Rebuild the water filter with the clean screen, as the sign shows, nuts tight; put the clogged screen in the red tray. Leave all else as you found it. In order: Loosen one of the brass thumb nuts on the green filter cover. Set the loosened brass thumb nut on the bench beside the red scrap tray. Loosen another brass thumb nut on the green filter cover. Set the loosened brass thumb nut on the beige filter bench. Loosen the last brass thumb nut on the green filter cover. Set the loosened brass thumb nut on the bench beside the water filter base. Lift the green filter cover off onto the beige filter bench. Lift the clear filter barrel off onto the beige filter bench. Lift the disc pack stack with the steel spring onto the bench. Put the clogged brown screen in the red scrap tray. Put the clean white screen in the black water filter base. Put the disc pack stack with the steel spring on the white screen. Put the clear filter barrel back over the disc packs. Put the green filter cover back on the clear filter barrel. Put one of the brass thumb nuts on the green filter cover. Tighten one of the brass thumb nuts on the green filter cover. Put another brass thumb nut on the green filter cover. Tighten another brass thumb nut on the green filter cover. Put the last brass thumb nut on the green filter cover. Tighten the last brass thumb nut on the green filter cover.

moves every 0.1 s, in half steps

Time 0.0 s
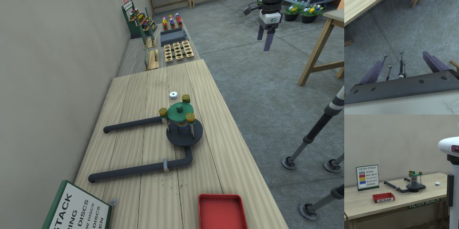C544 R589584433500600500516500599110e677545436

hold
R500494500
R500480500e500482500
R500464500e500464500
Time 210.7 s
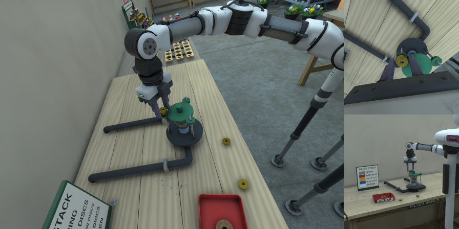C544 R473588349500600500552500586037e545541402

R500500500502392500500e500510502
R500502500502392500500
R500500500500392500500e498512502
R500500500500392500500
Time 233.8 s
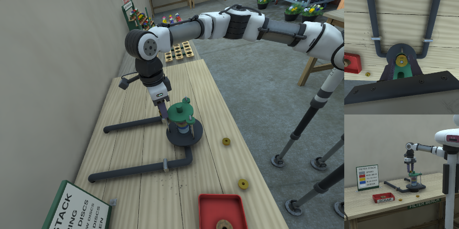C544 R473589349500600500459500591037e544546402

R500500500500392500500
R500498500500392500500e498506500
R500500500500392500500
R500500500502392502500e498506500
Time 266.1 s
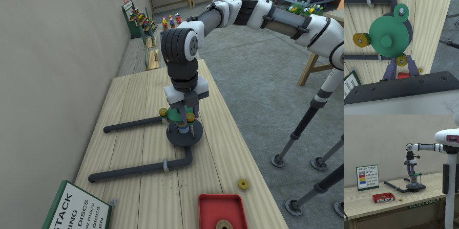C544 R495588338500600500598500521028e550536409

R498500502500562502500
R498500500500534502500
hold
hold
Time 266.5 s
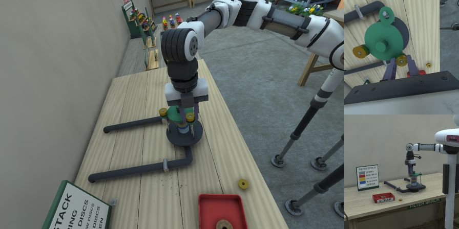C544 R495588338500600500600500500028e550537409

R498500502500500502510
R498500502500500502509
hold
R500500500
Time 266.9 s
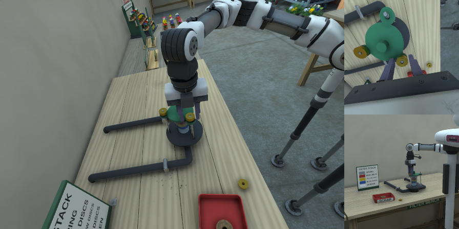C544 R495588338500600500600500499038e550537409

R502500500500496500500
R500500500500478500500
R500500500500454500500
R500500500500426500500e496516504
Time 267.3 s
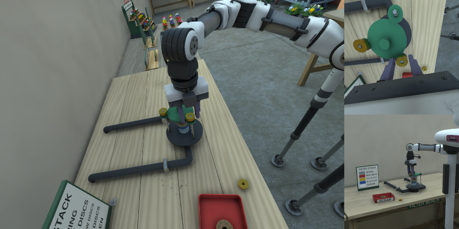C544 R495588338500600500597500523037e550538409

R500500498500404500500
R500500500500394500500e494520501
R500502500502392500500
R500500500502392500500e494518499
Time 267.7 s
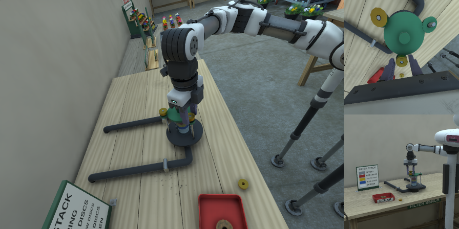C544 R495588338500600500552500585037e548543409

R500500500500392500500
R500500500500392500500e494518499
R500500500502392500500
R500500500502392500500e494516497
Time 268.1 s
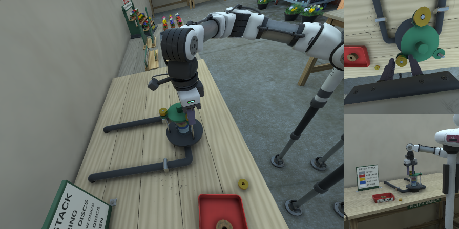C544 R495589338500600500475500597037e547547409

R500500500500392500500
R500500500500392500500e502492500
R500502500500392500500e504484500
R500498500502392500500
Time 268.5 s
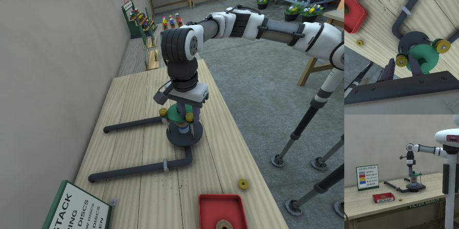C544 R495589338500600500413500549037e547547409

R500500500500392500500e496510498
R500500500500392500500e502494500
R500500502500392502500e506482503
R500500500500392502500
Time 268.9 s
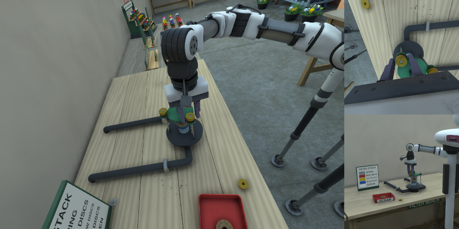C544 R495588338500600500404500471037e547547409

R500500500502392500500e496510498
R500500500502392500500
R500500500500392500500e502490500
R500502500500392500500e504484500
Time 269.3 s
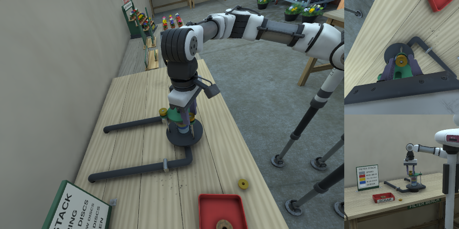C544 R495589338500600500455500411037e547548409

R500500500502392502500
R500500500500392500500e496514500
R500500500500396500500
R500500500500414500500
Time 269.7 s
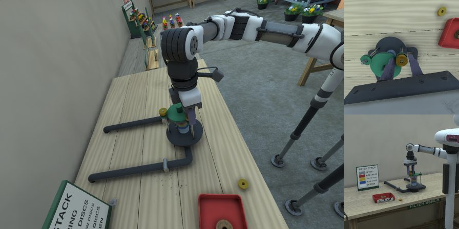C544 R495589338500600500530500405037e546549409

R500500500500438500500e498504498
R500500500500468500500
R500500500500490500500
hold
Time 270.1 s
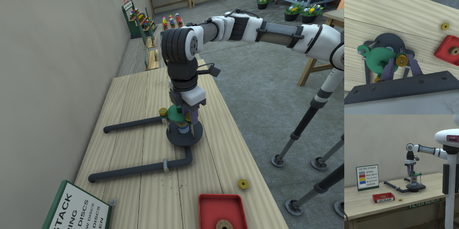C544 R495589338500600500550500413037e546550409

R500500500500500500463
hold
hold
hold
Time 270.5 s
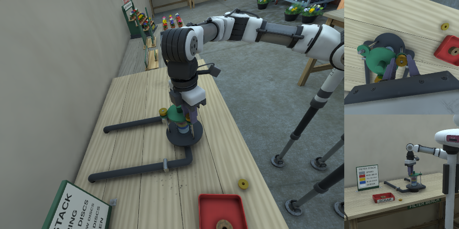C544 R495589338500600500550500413028e546550409

hold
hold
R500500500500504500500
R500500500500522500500
R500500500500546500500
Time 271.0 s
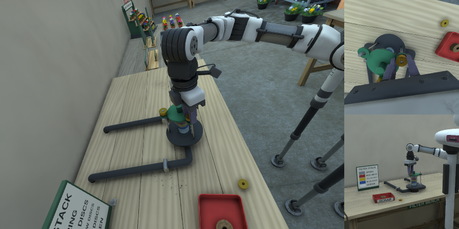C544 R495589338500600500539500408028e546550409

R500500500500574500500e502490500
R500500500500596500500
R500500500500606500500e506484503
R500500500500608500500
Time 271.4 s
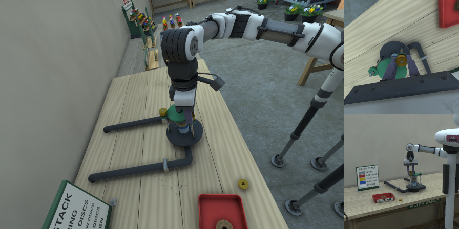C544 R495589338500600500470500405028e547548409

R500500500500608500500e506480501
R500500500498608500500
R500500500498608500500e506480501
R500500500498608500500
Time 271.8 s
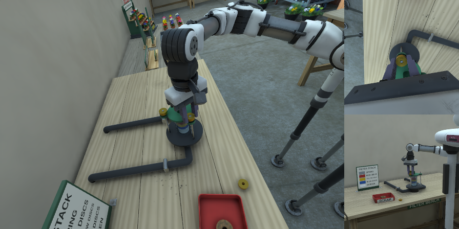C544 R495589338500600500411500455028e548544409

R500500500498608500500e506478499
R500500500500608500500
R498500500500608500500e508474497
R498500500500608500500
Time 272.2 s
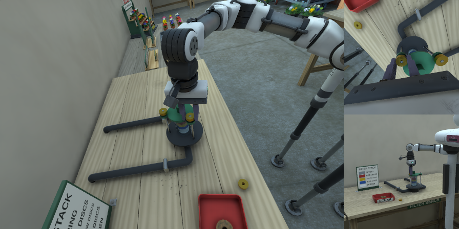C544 R495589338500600500406500533028e550539409

R498500500500610500500e508474497
R498500500498608500500e502494500
R498500500498608500500
R498500500498608500500
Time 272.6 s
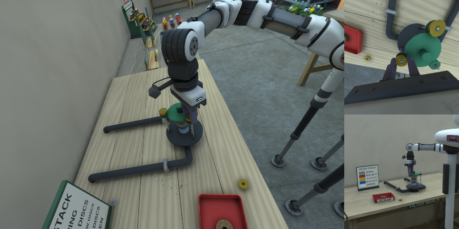C544 R495589338500600500459500591028e550536409

R498500500498608500500e498506502
R498500500498608500500
R498500500498608500500
R498500500500608502500e498508502
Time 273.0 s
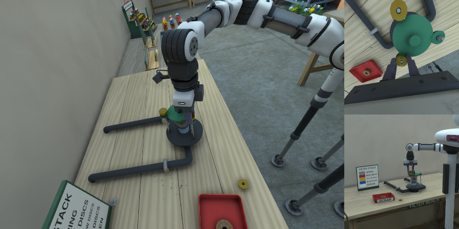C544 R495589338500600500537500593028e551536409

R498500500500610502500
R498500500498610500500
R498500500498608500500e500504502
R498500500500604502500
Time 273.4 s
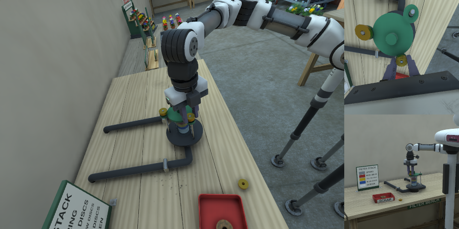C544 R495589338500600500593500537028e550537409

R498500500500586502500
R498500502500562502500
R498500502500534502500
hold
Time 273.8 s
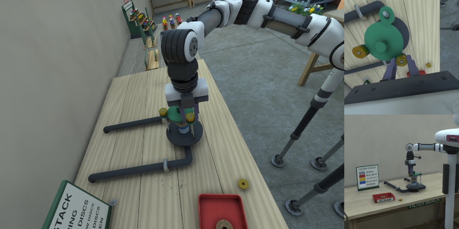C544 R495589338500600500600500499028e551535408

hold
R498500500500500502510
R498500500500500502509
hold
hold
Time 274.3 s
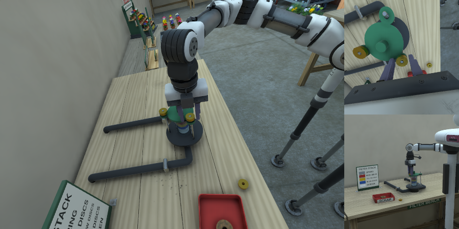C544 R495589338500600500600500499038e551535408

R502500500500494500500
R502500500500476500500
R500500500500454500500e498508502
R500500500500426500500
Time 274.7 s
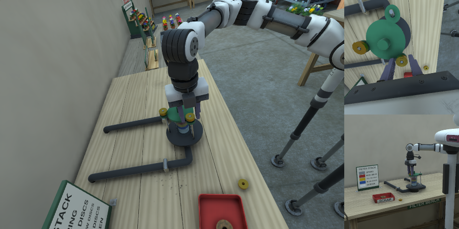C544 R495589338500600500599500517037e550536409

R500500500500404500500e494522503
R500500500500394500500
R500500500500392500500e492524501
R500500500502392500500
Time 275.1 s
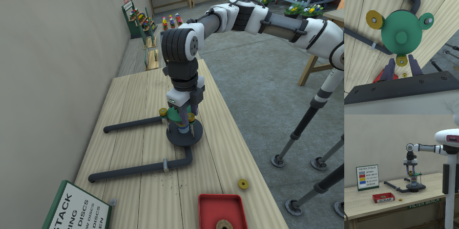C544 R495589338500600500561500580037e549542410

R500500500502392500500e494518499
R500500500500392500500
R500500500500392500500e494518499
R500500500500392500500
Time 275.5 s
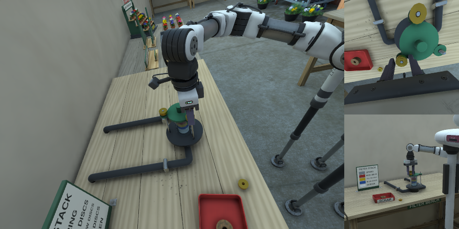C544 R495589338500600500484500599037e547546410

R500500500502392500500e496514500
R500500500502392500500
R500500500500392500500e498502498
R500502500500392500500e504486500
